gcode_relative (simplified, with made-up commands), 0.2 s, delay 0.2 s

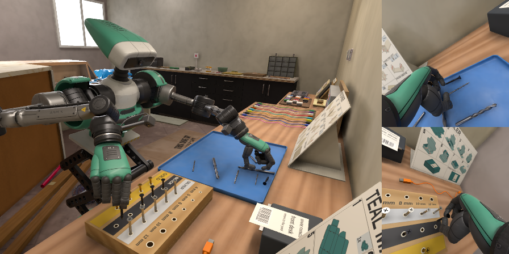R 532 -439 96, 6 -10 -99, 81 -58 10, 0, tips 18 36 106, 19 53 108, 6 44 67, -10 42 59, -22 41 53. L 723 19 27, 16 -3 -99, -98 -16 -15, 9, tips 17 -30 106, 18 -64 108, 6 -44 74, -10 -40 66, -21 -39 60. Base. Camera 862 -736 426, -46 83 -32, 87 49 4

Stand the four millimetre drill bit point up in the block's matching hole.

T1 G91 G1 X-2.8 Y-2.1 Z-4.8 A0.3 B-0.1 C0.0 S0.2
T2 G91 G1 X1.0 Y-2.4 Z-10.6 A0.0 B0.0 C0.0 S6.2
